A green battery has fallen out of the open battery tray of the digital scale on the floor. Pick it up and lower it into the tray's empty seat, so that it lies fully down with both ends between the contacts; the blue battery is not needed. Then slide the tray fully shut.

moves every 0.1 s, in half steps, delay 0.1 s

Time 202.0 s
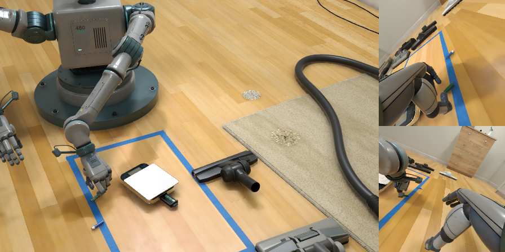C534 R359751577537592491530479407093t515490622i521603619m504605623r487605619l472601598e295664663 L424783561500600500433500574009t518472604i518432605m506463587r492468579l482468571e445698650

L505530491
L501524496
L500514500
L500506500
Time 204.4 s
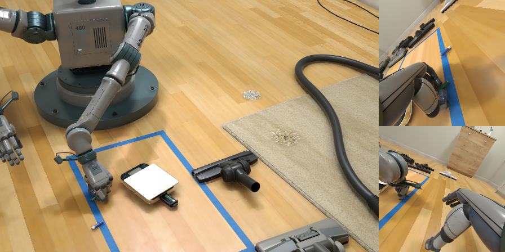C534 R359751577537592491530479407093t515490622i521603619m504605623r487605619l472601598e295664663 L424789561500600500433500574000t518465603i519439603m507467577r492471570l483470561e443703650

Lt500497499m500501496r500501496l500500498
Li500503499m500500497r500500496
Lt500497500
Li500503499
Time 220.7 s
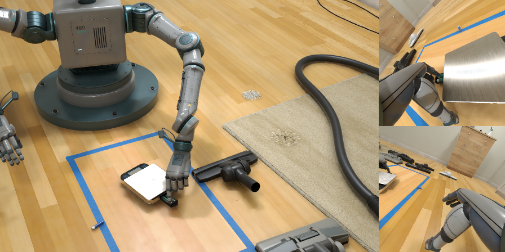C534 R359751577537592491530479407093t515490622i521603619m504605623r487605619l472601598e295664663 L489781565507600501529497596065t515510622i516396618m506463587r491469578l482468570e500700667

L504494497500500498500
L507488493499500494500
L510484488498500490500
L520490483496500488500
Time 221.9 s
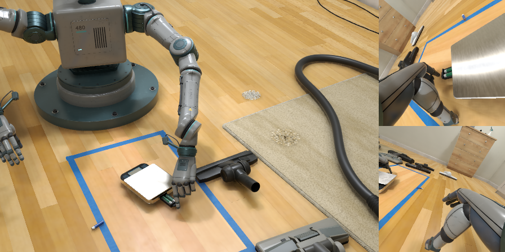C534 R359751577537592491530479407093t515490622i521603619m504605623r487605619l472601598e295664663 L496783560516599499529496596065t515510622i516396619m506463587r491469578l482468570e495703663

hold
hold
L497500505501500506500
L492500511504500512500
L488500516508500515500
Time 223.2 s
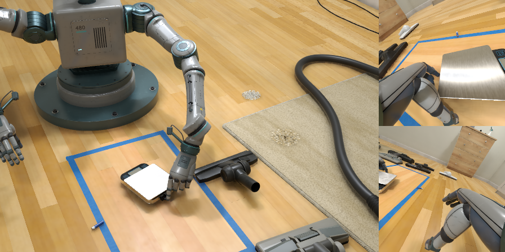C534 R359751577537592491530479407093t515490622i521603619m504605623r487605619l472601598e295664663 L487781570482597519530487594065t515510622i515397618m506463587r491469578l482468570e496707664

L493500509507500505500
L493500505505500503500
L497500505503500504500
hold
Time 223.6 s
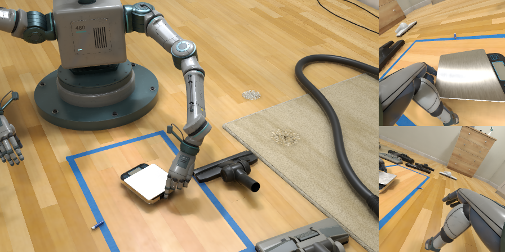C534 R359751577537592491530479407093t515490622i521603619m504605623r487605619l472601598e295664663 L486781571479595522530485594065t515510622i515396618m506463587r491469578l482468570e495707664

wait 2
Li502503501
hold
Li502505502
L496502503i502506502
L495502505i502508503
L495502505i502509503
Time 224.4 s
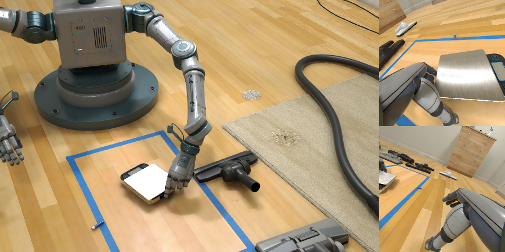C534 R359751577537592491530479407093t515490622i521603619m504605623r487605619l472601598e295664663 L486781572479595522530485594065t515510622i515396618m506463587r491469578l482468570e496707664

Li502509503
Li502509502
L499502504i502508502
Li502507502
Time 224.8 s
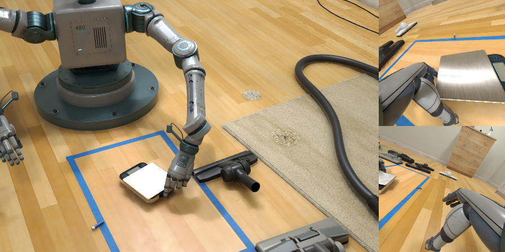C534 R359751577537592491530479407093t515490622i521603619m504605623r487605619l472601598e295664663 L485781572478595522530485594062t515510622i515401620m506463587r491469578l482468570e496706665

hold
L500504502i502506501
L502502500499502496500
L509498493495502491500i502505501
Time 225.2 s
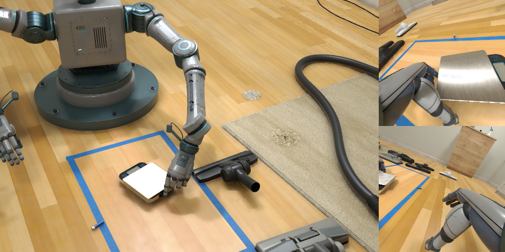C534 R359751577537592491530479407093t515490622i521603619m504605623r487605619l472601598e295664663 L485781572479595521530486594061t515510622i516404620m506463587r491469578l482468570e497706665

L516484487490502485500
L518464487485500482500i500499500e527474518
L521444489478500477500i498491498
L524432500472500474500i498490497
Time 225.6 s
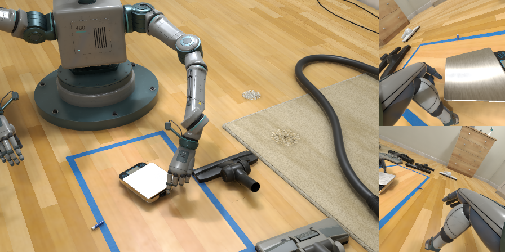C534 R359751577537592491530479407093t515490622i521603619m504605623r487605619l472601598e295664663 L489774569493599510529492595061t515510622i517405621m506463587r491469578l482468570e502700669

L526428512466498475500i498492498
L530432526458498478500
L532442534455498481500
L528456534459500486500e542476574
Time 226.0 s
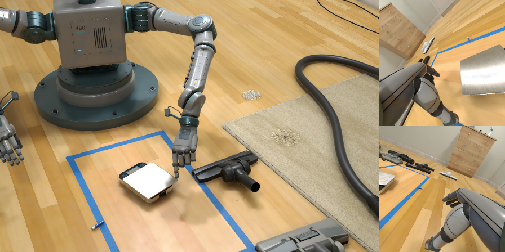C534 R359751577537592491530479407093t515490622i521603619m504605623r487605619l472601598e295664663 L496760571509598484528513595065t515510622i515397619m506463587r491469578l482468570e512689680

L521468529464500489500e540522573
L522472527466500491500e538554575
Re502498498 L526466526464498489500e530566578
L533466527462496488500e520568580
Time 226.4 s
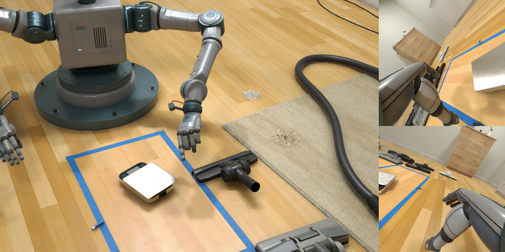C534 R359751577537592491530479407093t515490622i521603619m504605623r487605619l472601598e295664663 L501752577517589457530537588065t515510622i515397619m506463587r491469578l482468570e521691697

L528470522464498489500e510568565
L523478515474498492500e501562548
L522486511485498494500e499540531
Le500516514
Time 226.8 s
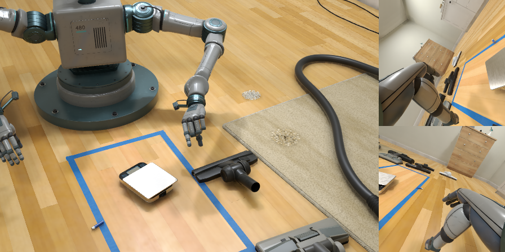C534 R359751577537592491530479407093t515490622i521603619m504605623r487605619l472601598e295664663 L507745581523575438532554578065t515510622i515397619m506463587r491469578l482468570e524706712

hold
L502502500
hold
hold
L502502500
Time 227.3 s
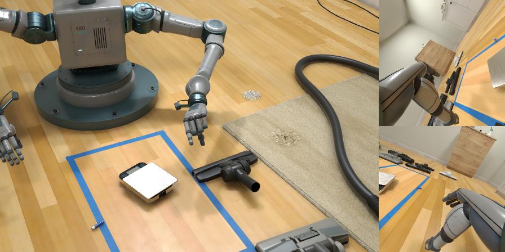C534 R359751577537592491530479407093t515490622i521603619m504605623r487605619l472601598e295664663 L507745581524575438532554578065t515510622i515397619m506463587r491469578l482468570e524706713

hold
hold
hold
hold
hold
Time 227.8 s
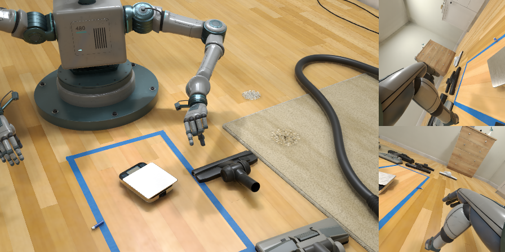C534 R359751577537592491530479407093t515490622i521603619m504605623r487605619l472601598e295664663 L507745581524575438532554578065t515510622i515397619m506463587r491469578l482468570e524706713

hold
hold
hold
hold
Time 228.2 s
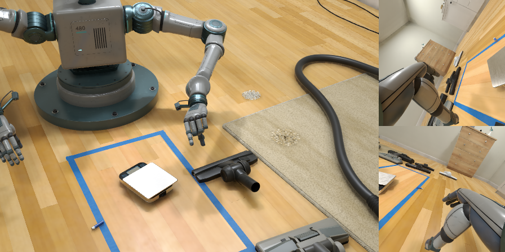C534 R359751577537592491530479407093t515490622i521603619m504605623r487605619l472601598e295664663 L507745581524575438532554578065t515510622i515397619m506463587r491469578l482468570e524706713

done
